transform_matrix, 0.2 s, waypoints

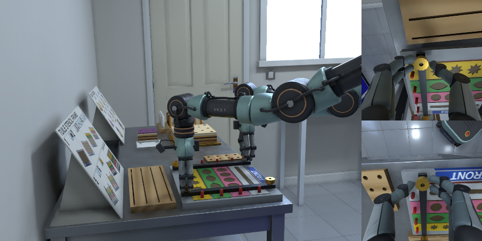R 610 -128 61, 0 1 -100, -64 77 0, 32, tips 0 -25 146, 12 24 146, -12 24 147. L 667 219 61, 0 0 -100, 53 -85 0, 31, tips 0 25 145, 12 -24 147, -12 -24 147. Base. Camera 170 1059 450, 51 -84 -20, -86 -51 -3
right matrix: -0.768 -0.640 0.003 0.610 -0.640 0.768 0.006 -0.128 -0.006 0.003 -1.000 0.061; gripper: 0.032; thumb: 0.000 -0.025 0.146; index: 0.012 0.024 0.146; middle: -0.012 0.024 0.147
left matrix: 0.847 0.532 -0.005 0.667 0.532 -0.847 0.001 0.219 -0.003 -0.004 -1.000 0.061; gripper: 0.031; thumb: 0.000 0.025 0.145; index: 0.012 -0.024 0.147; middle: -0.012 -0.024 0.147
base: 0.000 0.000 0.000

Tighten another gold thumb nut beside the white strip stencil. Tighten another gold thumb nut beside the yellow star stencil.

right matrix: -0.354 -0.935 0.003 0.612 -0.935 0.354 0.003 -0.127 -0.003 -0.002 -1.000 0.061; gripper: 0.031; thumb: 0.000 -0.024 0.146
left matrix: 0.476 0.879 -0.002 0.668 0.879 -0.476 0.003 0.220 0.002 -0.003 -1.000 0.061; gripper: 0.030; thumb: 0.000 0.024 0.145; index: 0.012 -0.023 0.147; middle: -0.012 -0.022 0.147
base: -0.001 0.000 0.000
